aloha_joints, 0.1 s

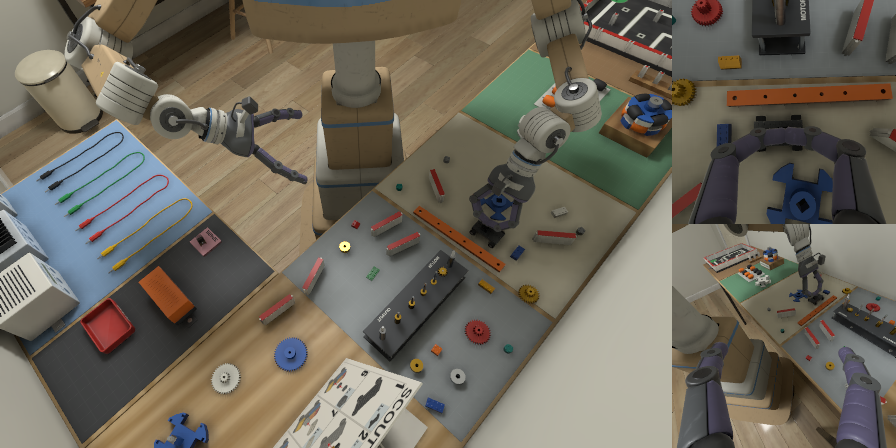R joints 38 45 -42 106 -72 16 136, 304 -116 240, -15 82 -55, 98 8 -16, 126, tips 0 -74 146, 0 74 147. L joints 5 29 -8 90 -62 -39 120, 382 272 34, 35 -33 -88, -69 -72 0, 0, tips 0 7 129, 0 -3 129. Torso joints 634. Base. Camera 867 6 865, -52 -7 -85, 0 100 -8
[0.089, 0.498, -0.131, 1.568, -1.075, -0.688, 2.099, 0.00, 0.000, 0.007, 0.129, 0.000, -0.003, 0.129, 0.671, 0.783, -0.729, 1.853, -1.265, 0.274, 2.368, 1.00, 0.000, -0.074, 0.146, 0.000, 0.074, 0.147, 0.634, 0.000, 0.000, 0.000]

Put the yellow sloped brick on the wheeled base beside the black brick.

[0.096, 0.501, -0.127, 1.580, -1.097, -0.693, 2.121, 0.00, 0.000, 0.006, 0.127, 0.000, 0.001, 0.125, 0.671, 0.783, -0.729, 1.852, -1.265, 0.274, 2.368, 1.00, 0.000, -0.074, 0.146, 0.000, 0.074, 0.147, 0.634, 0.000, 0.000, 0.000]
